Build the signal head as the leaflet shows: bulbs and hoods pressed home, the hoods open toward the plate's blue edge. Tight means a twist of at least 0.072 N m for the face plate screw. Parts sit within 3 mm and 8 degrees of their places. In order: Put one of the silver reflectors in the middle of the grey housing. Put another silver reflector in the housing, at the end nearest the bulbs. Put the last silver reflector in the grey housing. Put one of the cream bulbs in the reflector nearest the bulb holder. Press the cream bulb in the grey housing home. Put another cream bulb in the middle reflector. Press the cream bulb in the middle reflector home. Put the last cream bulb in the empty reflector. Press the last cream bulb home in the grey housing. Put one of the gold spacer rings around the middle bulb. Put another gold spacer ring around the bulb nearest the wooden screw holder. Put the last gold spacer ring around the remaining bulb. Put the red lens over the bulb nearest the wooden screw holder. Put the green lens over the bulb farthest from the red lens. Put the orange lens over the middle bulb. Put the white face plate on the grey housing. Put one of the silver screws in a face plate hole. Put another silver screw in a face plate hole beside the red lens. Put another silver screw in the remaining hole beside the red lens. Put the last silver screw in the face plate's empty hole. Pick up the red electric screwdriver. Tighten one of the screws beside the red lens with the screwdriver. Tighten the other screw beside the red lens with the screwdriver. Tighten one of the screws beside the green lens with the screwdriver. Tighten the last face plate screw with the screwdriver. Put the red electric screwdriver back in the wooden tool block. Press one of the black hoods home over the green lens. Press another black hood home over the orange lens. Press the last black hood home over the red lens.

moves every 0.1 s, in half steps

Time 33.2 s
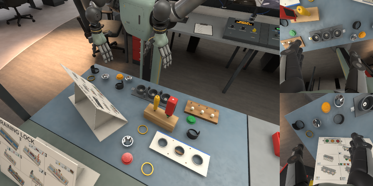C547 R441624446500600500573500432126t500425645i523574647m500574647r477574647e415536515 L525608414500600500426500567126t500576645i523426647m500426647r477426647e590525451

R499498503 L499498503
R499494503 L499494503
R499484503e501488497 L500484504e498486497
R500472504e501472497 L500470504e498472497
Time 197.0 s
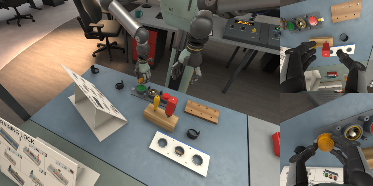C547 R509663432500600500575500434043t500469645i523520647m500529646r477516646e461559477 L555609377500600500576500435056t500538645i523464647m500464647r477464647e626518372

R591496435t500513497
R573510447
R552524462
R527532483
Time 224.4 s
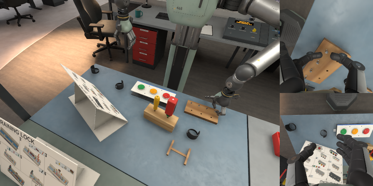C547 R479609454500600500592500461057t500462645i523536647m500536647r477536646e450519519 L624681384500600500507500400019t500519629i523397629m500483630r477397629e677561405

L501516502
L501504502
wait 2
Lt500497500m500503500
Lt500495500m500505500
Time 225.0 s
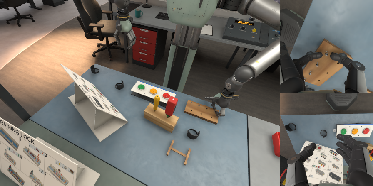C547 R479609454500600500592500461057t500462645i523536647m500536647r477536646e450519519 L624683384500600500507500400018t500519629i523397629m500483630r477397629e676562405

hold
Lt500496500m500505500
Lt500496500m500505500
Lm500505500
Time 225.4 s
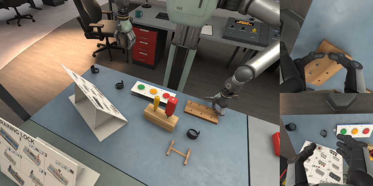C547 R479609454500600500592500461057t500462645i523536647m500536647r477536646e450519519 L624683384500600500507500400008t500514629i523397629m500488630r477397629e676562405

Lt500496499m500505500
Lt500500499m500501499r500501501
Lt500499498i500503503m500504497r500503503
Lt500498498i500506505r500506505
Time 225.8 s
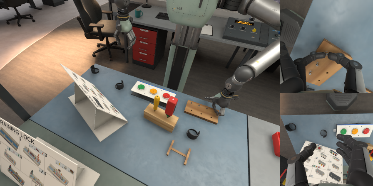C547 R479609454500600500592500461057t500462645i523536647m500536647r477536646e450519519 L624683384500600500507500400004t500513629i523397629m500491630r477398629e676562405

Lt500498498i500506505r500507506
Lt500497499i500506505m500504499r500506505
Li500506505m500505498r500506505
Li500506505r500506504
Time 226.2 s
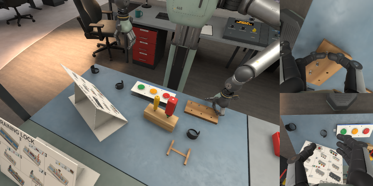C547 R479609454500600500592500461057t500462645i523536647m500536647r477536646e450519519 L624682384500600500507500400003t500512629i523404635m500491630r477405636e676562405

Li500505504m500504499r500504503
L501490502i500502501r500501501
L501472502r500502501
L489460505500494500500t500496498m500505497r500500499
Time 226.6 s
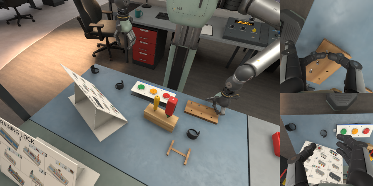C547 R479609454500600500592500461057t500462645i523536647m500536647r477536646e450519519 L624681384500600500507500400003t500512629i523410639m500492630r477408638e677560406

L470456509500484500500i500498499m500506497r500501500
L444460517500470500500i500498499r500498499
L415464523500456500500
L398470529500446500500i500499499r500498498
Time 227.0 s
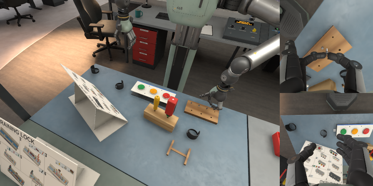C547 R479609454500600500592500461057t500462645i523536647m500536647r477536646e450519519 L612671387500600500529500404002t500512629i523411640m500492630r477412641e672559403

L390476532501436502500e413508468
L387478534503428501500e405510470
L384480533503424501500i500503502e398512474
L386482532500420500500
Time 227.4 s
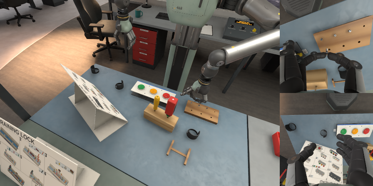C547 R479609454500600500592500461057t500462645i523536647m500536647r477536646e450519519 L587667394500600500573500432002t500512629i523411640m500492630r477416643e652561397

L386480532500418500500
L384482533503416501500e391514496
L387484534503416501500e385500502
L384482533500416500500i500499499e378486509
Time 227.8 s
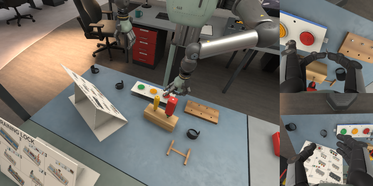C547 R479609454500600500592500461057t500462645i523536647m500536647r477536646e450519519 L561663401500600501599500488002t500512629i523414642m500492630r477416643e628563396

L384482533500418500500e379484518
L387482534501420502500e384484526
L386484532501424502500i500502501e388494536
L390492532500432500500e390512546
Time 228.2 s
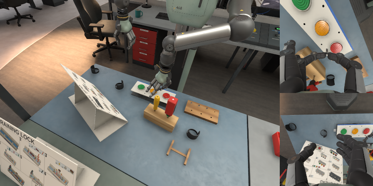C547 R478609454500600500592500461057t500462645i523536647m500536647r477536646e450519519 L535660408500600500589500546002t500512629i523414641m500492630r477416643e602560402

L396500530500440500500i500504502e399520554
L410512526501450502500
L435526520501464502500
L464534511498478501500i500503501m500506496
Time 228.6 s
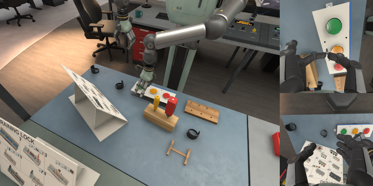C547 R478609454500600500592500461057t500462645i523536647m500536647r477536646e450519519 L515663413500600501565499576002t500512629i523417643m500492630r477416643e583565413

L488536503498488501500
L501528502i500503501
L503514501i500503501
hold
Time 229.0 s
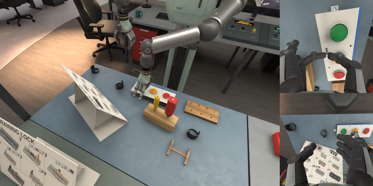C547 R479609454500600500592500461057t500462645i523536647m500536647r477536646e450519519 L513669414500600500561500579002t500512629i523421644m500492630r477416643e581569417

hold
L504496502
hold
hold
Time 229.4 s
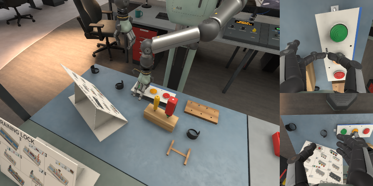C547 R478609454500600500592500461057t500462645i523536647m500536647r477536646e450519519 L513669414500600500561500579002t500512629i523422645m500492630r477416643e581569416

hold
hold
L506498501
hold
L504498500
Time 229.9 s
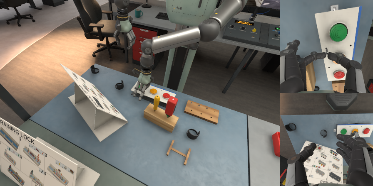C547 R479609454500600500592500461057t500462645i523536647m500536647r477536646e450519519 L513669414500600500561500579002t500512629i523422645m500492630r477416643e581569416

hold
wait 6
L508504497
L511510495
L510512496
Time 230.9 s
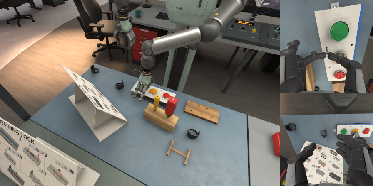C547 R479609454500600500592500461057t500462645i523536647m500536647r477536646e450519519 L514670413500600500561500579002t500512629i523422645m500492630r477416643e582570416

L504512500
L503508501
L504506502
L504506502
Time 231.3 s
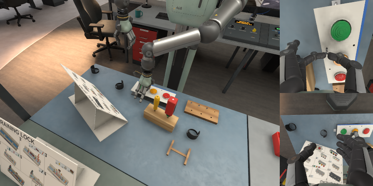C547 R479609454500600500592500461057t500462645i523536647m500536647r477536646e450519519 L514672413500600500561500579002t500512629i523422645m500492630r477416643e582571416

L504508502
L503506501
L503506501
L501506502
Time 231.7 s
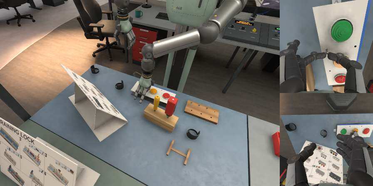C547 R479609454500600500592500461057t500462645i523536647m500536647r477536646e450519519 L514674413500600500561500579002t500512629i523422645m500492630r477416643e581573417

L501504502
L503502501
hold
hold
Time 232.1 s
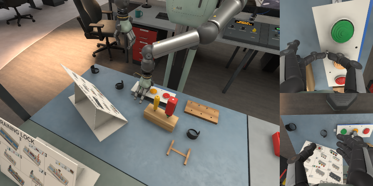C547 R479609454500600500592500461057t500462645i523536647m500536647r477536646e450519519 L514675413500600500561500579002t500512629i523422645m500492630r477416643e581573417

hold
Lt500498499m500503498r500497499
L504500502t500500501m500501500r500499500
Lt500501500m500499500
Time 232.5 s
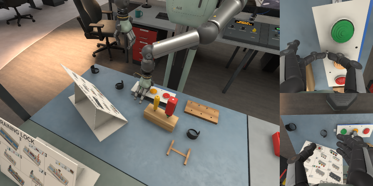C547 R479609454500600500592500461057t500462645i523536647m500536647r477536646e450519519 L514675412500600500561500579003t500512629i523422645m500492630r477415643e581573417

Lr500502501
L503498501t500502500m500498500r500501500
L503494501t500503500i500497499m500497500r500499500
L503486501t500506500i500489494m500494500r500492495
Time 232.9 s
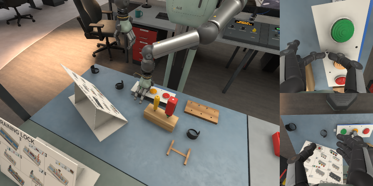C547 R479609454500600500592500461057t500462645i523536647m500536647r477536646e450519519 L514675412500600500561500579006t500514629i523422645m500490630r477416643e581573417

L504474502i500483491m500493500r500487491
L508464502500504500500i500484490m500494500r500486490
L515458498500510500500i500486490r500489491
L538462493500520500500i500494495r500493494e530466469
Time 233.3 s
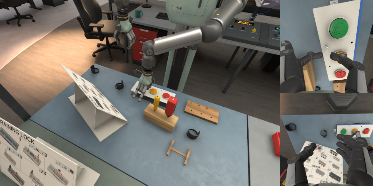C547 R478609454500600500592500461057t500462645i523536647m500536647r477536646e450519519 L516669412500600500564500577017t500518629i523405635m500483630r477401633e584569414

L562470486500532500500i500496497r500497497e553466457
L589478479498548501500r500496496
L606484477500562500500i500496497r500496496
L614490475500574500500i500496496
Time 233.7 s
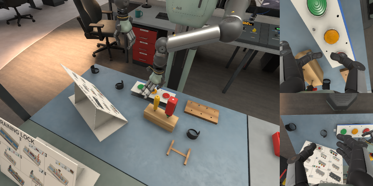C547 R479609454500600500592500461057t500462645i523536647m500536647r477536646e450519519 L533664408500600500587501550019t500519629i523401633m500483630r477402633e600562403

L616494474500580500500
L614496475500584500500i500496496e591464471
L613498476499586498500i500498498
L613498476499588498500r500496496
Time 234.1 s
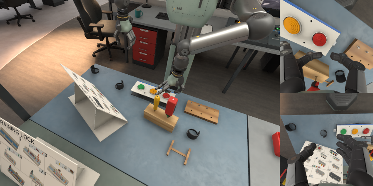C547 R479609454500600500592500461057t500462645i523536647m500536647r477536646e450519519 L555663403500600500600500497019t500519629i523401633m500483630r477402633e622555396

L611498477500588500500
L614500475500588500500e592470499
L613500473498586501500i500495495e593470505
L613502473497584499500e605496512
